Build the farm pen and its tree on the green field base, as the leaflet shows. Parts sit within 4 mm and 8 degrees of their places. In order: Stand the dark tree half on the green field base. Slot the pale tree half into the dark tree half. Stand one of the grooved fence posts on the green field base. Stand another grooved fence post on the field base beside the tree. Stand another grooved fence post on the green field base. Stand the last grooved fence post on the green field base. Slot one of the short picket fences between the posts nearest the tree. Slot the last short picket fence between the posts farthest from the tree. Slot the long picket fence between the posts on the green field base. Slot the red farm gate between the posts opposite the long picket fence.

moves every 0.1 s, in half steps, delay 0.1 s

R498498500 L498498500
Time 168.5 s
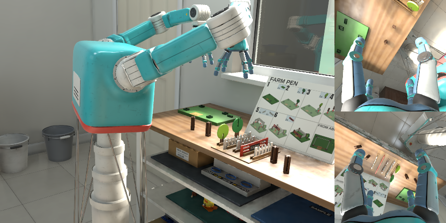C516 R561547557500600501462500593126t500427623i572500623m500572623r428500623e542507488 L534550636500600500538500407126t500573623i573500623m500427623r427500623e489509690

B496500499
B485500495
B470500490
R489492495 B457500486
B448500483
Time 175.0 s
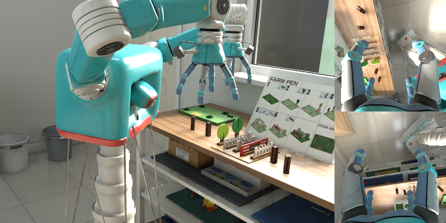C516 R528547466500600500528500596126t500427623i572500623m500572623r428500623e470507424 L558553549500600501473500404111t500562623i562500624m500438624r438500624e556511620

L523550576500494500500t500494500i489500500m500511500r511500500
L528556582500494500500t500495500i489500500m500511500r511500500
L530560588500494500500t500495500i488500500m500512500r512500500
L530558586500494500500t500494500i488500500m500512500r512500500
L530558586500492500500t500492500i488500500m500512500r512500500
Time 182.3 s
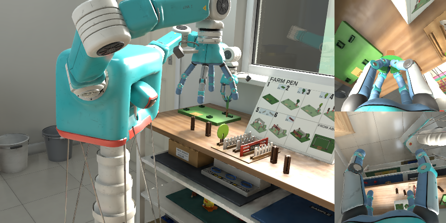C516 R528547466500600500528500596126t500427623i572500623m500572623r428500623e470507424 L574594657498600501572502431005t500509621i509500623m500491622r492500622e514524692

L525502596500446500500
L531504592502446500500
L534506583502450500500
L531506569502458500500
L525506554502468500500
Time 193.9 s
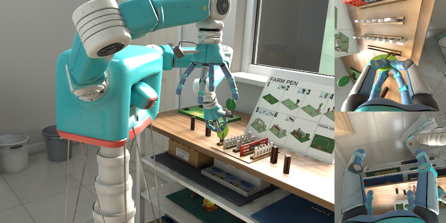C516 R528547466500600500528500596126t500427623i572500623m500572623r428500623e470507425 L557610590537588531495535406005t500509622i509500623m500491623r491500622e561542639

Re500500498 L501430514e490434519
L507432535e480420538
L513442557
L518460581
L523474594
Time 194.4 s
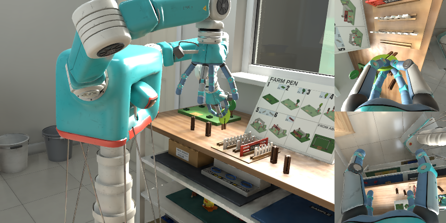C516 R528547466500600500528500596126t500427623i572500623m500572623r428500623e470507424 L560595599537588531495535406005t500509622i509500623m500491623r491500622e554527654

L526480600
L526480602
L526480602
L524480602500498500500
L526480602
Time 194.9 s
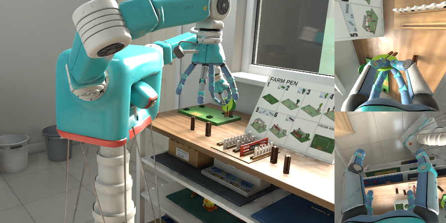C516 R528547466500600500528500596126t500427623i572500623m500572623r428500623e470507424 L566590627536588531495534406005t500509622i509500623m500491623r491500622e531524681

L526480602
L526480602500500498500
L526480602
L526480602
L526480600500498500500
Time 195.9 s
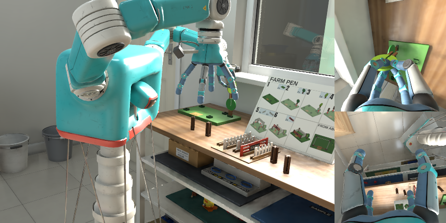C516 R528547466500600500528500596126t500427623i572500623m500572623r428500623e470507424 L579581677536588530497533406005t500509622i509500623m500491623r491500622e497520695

L504494526
L501496510
hold
L500496500498500500500
hold
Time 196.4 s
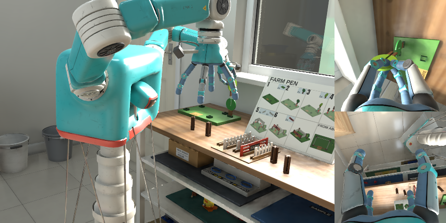C516 R528547466500600500528500596126t500427623i572500623m500572623r428500623e470507424 L580580684536588530497533406005t500509622i509500623m500491623r491500622e496519695

hold
hold
hold
L496502500502498498500
L494508501502496496500
L494518501
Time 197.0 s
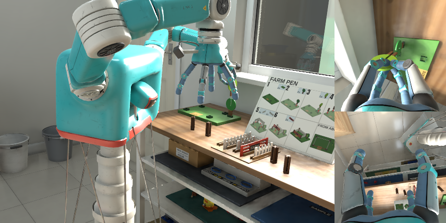C516 R528547466500600500528500596126t500427623i572500623m500572623r428500623e470507424 L580580684536588530498533406005t500509622i509500623m500491623r491500622e495519695

L496528500
L498534500
L500534500
L500526500
L498518500
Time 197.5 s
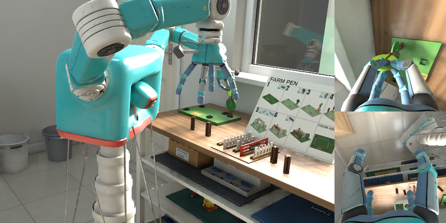C516 R528547466500600500528500596126t500427623i572500623m500572623r428500623e470507424 L580589684537588531499534406005t500509622i509500623m500491623r491500622e497520695

L498508500
hold
hold
hold
hold
hold
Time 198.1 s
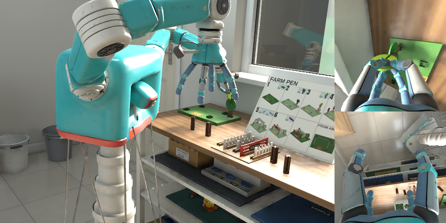C516 R528547466500600500528500596126t500427623i572500623m500572623r428500623e470507424 L579591684537588531499534406005t500509622i509500623m500491623r491500622e498520695

hold
L500502502502500500500
L502506502502500502500
L500512500
L498516500
L498524500
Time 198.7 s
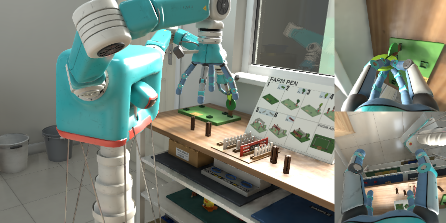C516 R528547466500600500528500596126t500427623i572500623m500572623r428500623e470507424 L580594684536588532499535406005t500509622i509500623m500491623r491500622e499520695

L498534500
L500540500
L500540500
L498532500
L498520500
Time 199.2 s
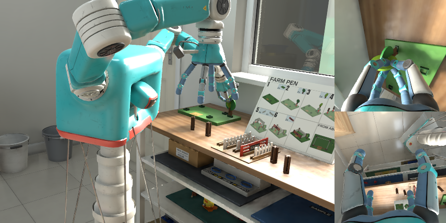C516 R528547466500600500528500596126t500427623i572500623m500572623r428500623e470507424 L580604684536588532499535406005t500509622i509500623m500491623r491500622e504522694

L498508500
hold
Lt500486492m501523485r521501486
Lm501523485
Lm501523485
Lm501523484
hold
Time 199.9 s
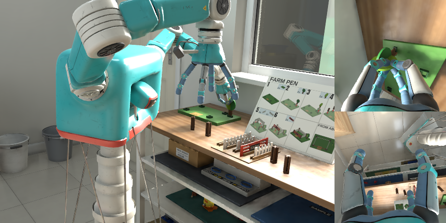C516 R528547466500600500528500596126t500427623i572500623m500572623r428500623e470507424 L580606684536588532499535406005t500509622i509500623m500491623r491500622e504522694

hold
Lt500493496i487500493m501512493r511500494
Lt500500499i499500500m500501500r501500500
Lt500502500i501500500m500499500r499500500
Lt500502500i503500500m500498500r498500500
Lt500503500i503500499m500497499r497500499
Lt500505500i506500499m500494499r494500499
Lt500506500i506500499m500493499r494500499
Lt500504500i505500500m500495500r495500500
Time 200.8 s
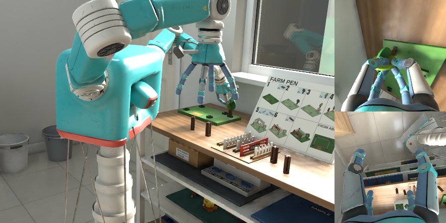C516 R528547466500600500528500596126t500427623i572500623m500572623r428500623e470507424 L580605684536588532499535406013t500514623i513500623m500487623r487500622e504522694

Li502500501m500498501r498500501
hold
L498492498t500502501i502500501m500498501r497500501
L493482495i502500500m500498500
L485466489r498500500
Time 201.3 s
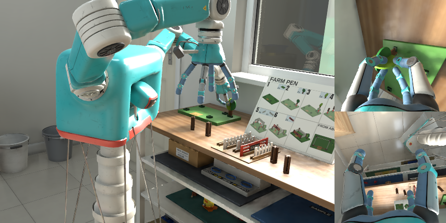C516 R528547466500600500528500596126t500427623i572500623m500572623r428500623e470507424 L580605684536588532499535406022t500518623i518500623m500482623r482500623e504522694

L478448484t500501500
L480446476t500508500i508500500m500492500r493500500
L487460465498500500500t500510500i510500500m500490500r490500500
L499480448496502500500
L511496427496502502500
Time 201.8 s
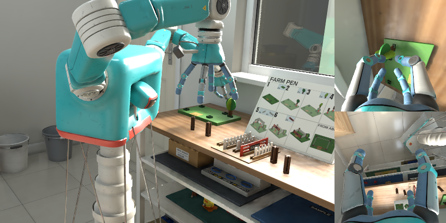C516 R528546466501600500528500596126t500427623i572500623m500572623r428500623e470507424 L576594678536588531499534406036t500525623i524500623m500476623r476500623e499520695

L517504408494504503500
L519506400492504503500
L518506398492504501500e580508470
L520506396492504501500e583506464
L522504393494504501500e584512458
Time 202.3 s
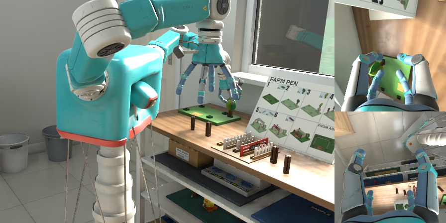C516 R528546467501600500528500596126t500427623i572500623m500572623r428500623e470507424 L581596651536590525495528404045t500529623i529500623m500471623r471500623e520523689

L518512396494504503500e582516452
L520508396492504501500e577510444
L520504396492504501500e573514441
L518504398492504501500e566514437
L518508398492504501500
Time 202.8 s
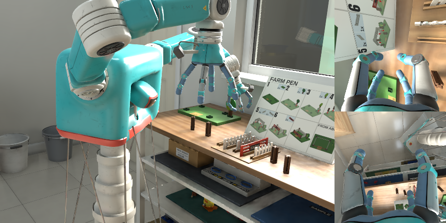C516 R528547466501600500528500596126t500427623i572500623m500572623r428500623e470507424 L587598622535592518491522403045t500529623i529500623m500471623r471500623e541527673

L520506396492504501500
L520506396492504501500
L520506396492506501500
L520506396492506501500
L520504396492504501500
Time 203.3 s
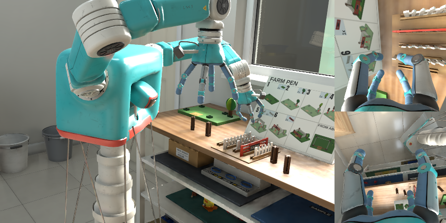C516 R528547466501600500528500596126t500427623i572500623m500572623r428500623e470507424 L593601594535593510487515402045t500529623i529500623m500471623r471500623e555532653

L520506396492504501500
L518506396492504501500e526514411
L518506396492504501500
L520506396492506499500
L520506398492506499500
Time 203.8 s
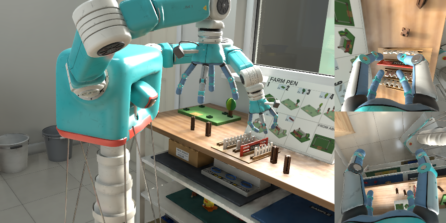C516 R528546466501600500528500596126t500427623i572500623m500572623r428500623e470507424 L599603568534594503484509402045t500529623i529500623m500471623r471500623e561536634

L520504398492504499500
L519504400492504501500
L515504408494504501500
L513504426496504498500
L511502447496502498500
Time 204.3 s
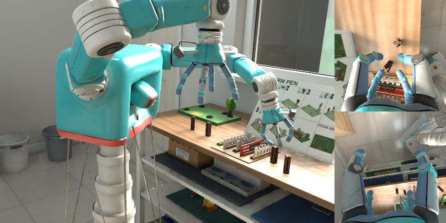C516 R528547466500600500528500596126t500427623i572500623m500572623r428500623e470507424 L605605540533594495479502402045t500529623i529500623m500471623r471500623e561542609

L507500465
L502498482
L499498494
hold
hold
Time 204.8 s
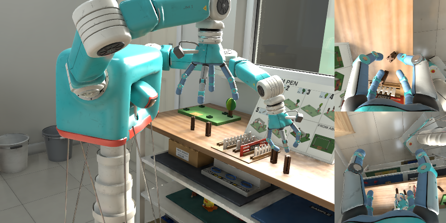C516 R528547466500600500528500596126t500427623i572500623m500572623r428500623e470507424 L607606531533594493479501402045t500529623i529500623m500471623r471500623e559544600

L498496500498500500500
hold
L498498502
L498498502
hold
hold
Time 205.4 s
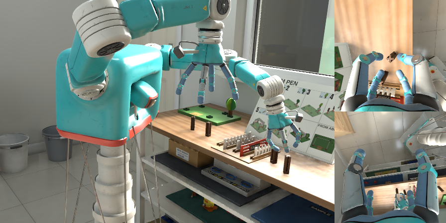C516 R528547466500600500528500596126t500427623i572500623m500572623r428500623e470507424 L607606531533594493479500402045t500529623i529500623m500471623r471500623e559544600

L502506500502498500500
L506516501t500497500i497500500m500503500r503500500
L506530501502496500500t500494498i492500498m500508498r508500498
L508538501t500497500i497500500m500503500r503500500
L506540499500498500500t500494498i491500497m500508497r508500497
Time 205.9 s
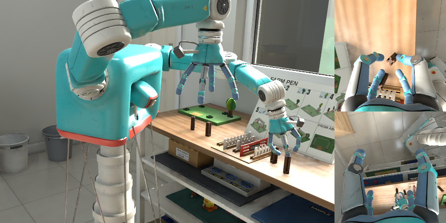C516 R528547466500600500528500596126t500427623i572500623m500572623r428500623e470507424 L608611532533594495481501402037t500525623i525500623m500475623r475500623e559547599

L504536500t500501501i502500501m500498501r498500501
L502528500r498500501
L500518500t500503501
hold
L498500502
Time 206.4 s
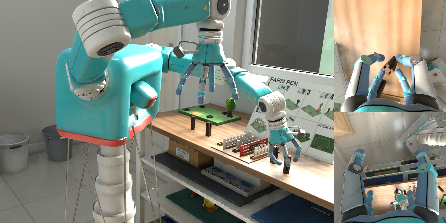C516 R528547466500600500528500596126t500427623i572500623m500572623r428500623e470507424 L609620532533594495481501402039t500526623i526500623m500474623r474500623e557553596

Lt500495500i495500500m500504500r504500500
Lm500505500r505500500
Lt500495500i494500500m500505500r505500500
Lt500495500i494500500m500506500r505500500
Lt500495500i494500500m500505500r505500500
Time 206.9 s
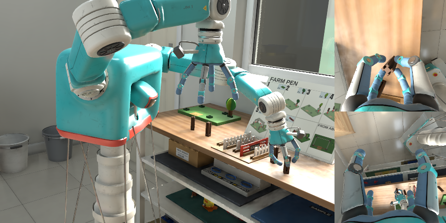C516 R528547466500600500528500596126t500427623i572500623m500572623r428500623e470507424 L609620532533594495481501402028t500520623i520500623m500479623r479500623e558553596

Lt500495500i494500500m500506500r505500500
Lt500495500i494500500m500506500r506500500
Lt500495500i494500500m500506500r506500500
Lt500495500i494500500m500506500r506500500
Lt500500499i499500499r501500499
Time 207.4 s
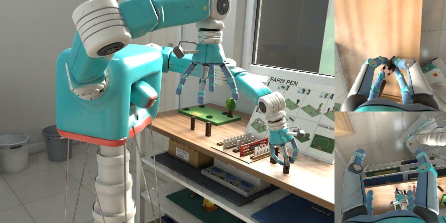C516 R528547466500600500528500596126t500427623i572500623m500572623r428500623e470507424 L609620532533594495481501402015t500514624i514500625m500486624r485500624e558553596

Lt500491495i485500492m500514493r514500493
Lt500482489i474500482m500525483r525500483
Lt500476484i467500474m500532474r532500475
Lt500478485i468500475m500531475r531500476
Li469500476m500530476r530500478
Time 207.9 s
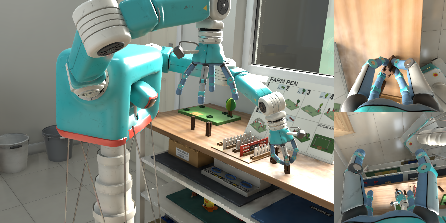C516 R528547466500600500528500596126t500427623i572500623m500572623r428500623e470507424 L609620532533594495481501402010t500512622i512500623m500488623r487500622e558553596

Lt500479486i469500477
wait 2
L494484501
L490470501
L484452504
L476438506500498500500
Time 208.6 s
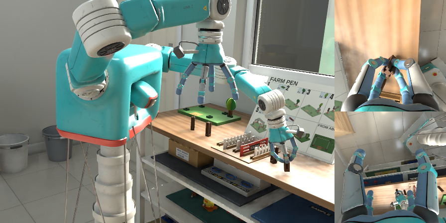C516 R528547466500600500528500596126t500427623i572500623m500572623r428500623e470507424 L608617532533594495481501402010t500512622i512500623m500488623r487500622e558551597

L470428519498492502500
L467432535496486504500
L468450561495474507500
L468472581493464511500
L469486593491458513500
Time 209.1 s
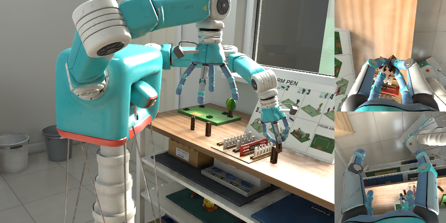C516 R528547466500600500528500596126t500427623i572500623m500572623r428500623e470507424 L600601542531595496496497400010t500512622i512500623m500488623r487500622e562539614

L469494601491454513500
L470498603493452513500
L472498603493452511500
L471498601493452511500
L469498601495452511500
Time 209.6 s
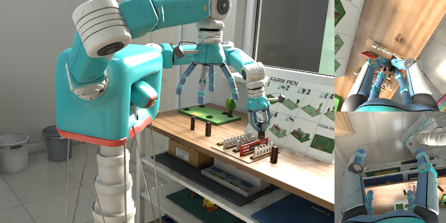C516 R528547466500600500528500596126t500427623i572500623m500572623r428500623e470507424 L592600566523597500535491407010t500512622i512500623m500488623r487500622e561538635

Re500500500 L470496603497452510500e472486585
L471496601497452510500e467484579
L471496601497452510500
L472498603499452508500
L471498601501452508500
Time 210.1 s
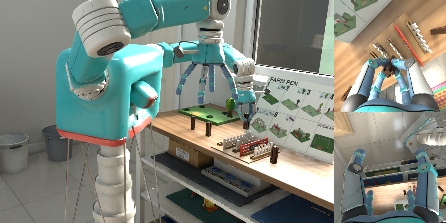C516 R528547466500600500528500596126t500427623i572500623m500572623r428500623e470507424 L584600594513599503573493432010t500512622i512500623m500488623r487500622e552535659

L471496601501452508500
L469498601501452508500m501531475
L470498603503452508500
L471498601503452508500
L471498601505450506500
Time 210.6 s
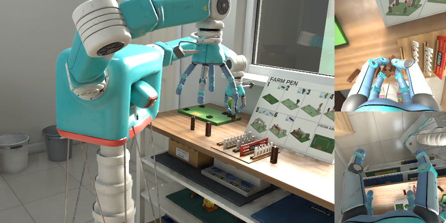C516 R528547466500600500528500596126t500427623i572500623m500572623r428500623e470507424 L576600622504600507596499472010t500512622i512500623m500488623r487500622e537531678

L472498603505450506500
L472496603507452505500
L472496603507452505500
L471498601507452505500
L471498601508452503500
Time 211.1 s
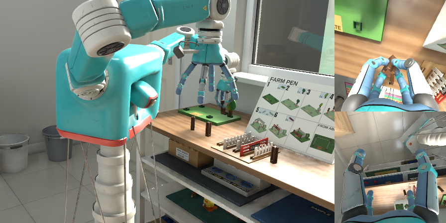C516 R528547466500600500528500596126t500427623i572500623m500572623r428500623e470507424 L568600650494599511598504518010t500512622i512500623m500488623r487500622e519526690

L472500603510452503500
L471502595510456503500
L474510585510462503500i470501478m501531475r529501479
L478524566508472501500
L484536544504482502500
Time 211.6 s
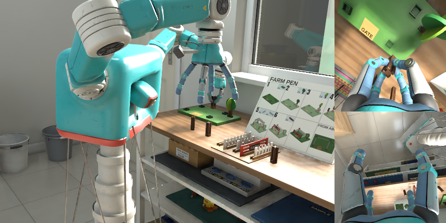C516 R528547466500600500528500596126t500427623i572500623m500572623r428500623e470507424 L560602676485598515582504557010t500512622i512500623m500488623r487500622e506521694

L490532521
L493522509
L496510502
hold
hold
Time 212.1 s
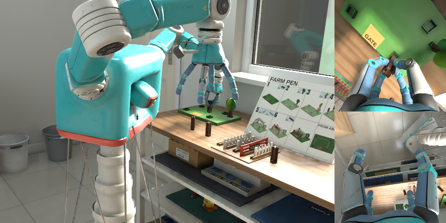C516 R528547466500600500528500596126t500427623i572500623m500572623r428500623e470507424 L557609682483597516577503563010t500512622i512500623m500488623r487500622e506522694

hold
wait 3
L502506500500498502500
L502514502500498504500i470501478m501531474r529501479
L502516502
L502514500500500502500
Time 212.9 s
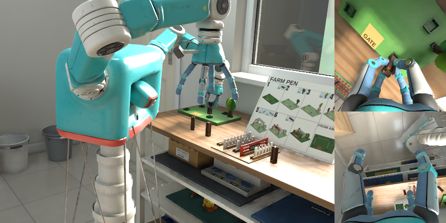C516 R528547466500600500528500596126t500427623i572500623m500572623r428500623e470507424 L557612682481597516577504564010t500512622i512500623m500488623r487500622e508523694

L500514500
L498514500
L498512500
L498510500i470501478m501531474r529501479
Li470501478m501531474r529501479
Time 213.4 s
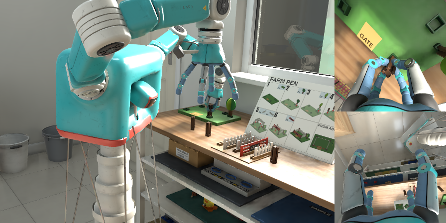C516 R528547466500600500528500596126t500427623i572500623m500572623r428500623e470507424 L557616682481597516577505564010t500512622i512500623m500488623r487500622e510525694

Li470501478m501531474r529501479
Li470501478m501531474r529501479
Li470501478m501531474r529501479
Li470501478m501531474r529501479
Li470501478m501531474r529501479
Li470501478m501531474r529501479
Li470501478m501531474r529501479
Lt500484490i476501485m501525482r523501486
Lt500494497i491500496m500509495r508500496
Lt500501500i501500500m500499500r499500500
Lt500502500i502500500m500498500r498500500
Lt500503500i503500500m500498500r497500500
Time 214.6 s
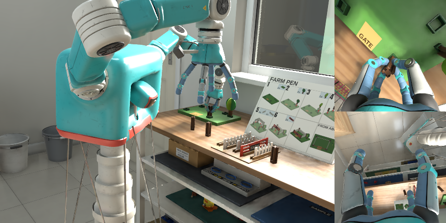C516 R528547466500600500528500596126t500427623i572500623m500572623r428500623e470507424 L557616682481597516577505564013t500513623i513500623m500487623r486500623e510525694

Lt500504499i503500499m500497499r496500499
Lt500506500i506500500m500493500r494500500
Li505500500m500494500r496500500
hold
hold
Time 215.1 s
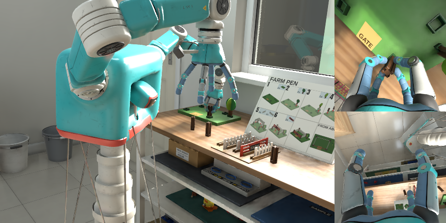C516 R528547466500600500528500596126t500427623i572500623m500572623r428500623e470507424 L557616682481597516577505564027t500520623i520500623m500480623r480500623e510525694

L500496500
L502488500
L504474498r499500500
L507454493
L511442487t500505500i505500500m500496500r495500500
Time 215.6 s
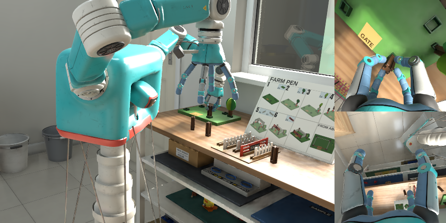C516 R528547466500600500528500596126t500427623i572500623m500572623r428500623e470507424 L559611681481597516577505564028t500521623i521500623m500479623r479500623e509524694

L512450479500506500500t500508500i509500500m500492500r491500500
L515466466498512498500i508500500
L519482444496524498500
L523494423494534497500
L528500411493538495500
